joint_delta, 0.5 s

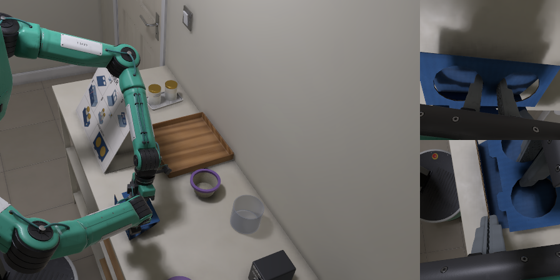R joints 69 16 -107 73 -76 54 -76, 546 12 62, -25 34 -90, 82 57 -1, 1. L joints 69 29 -107 85 83 -53 -89, 559 107 52, -6 -22 -97, 57 -81 14, 21. Torso joints 870. Base. Camera 844 -870 1318, -5 74 -67, 98 16 10

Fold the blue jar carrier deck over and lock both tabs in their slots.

R501502500502497496505499 L482490510457569494424480 T499 B500500500
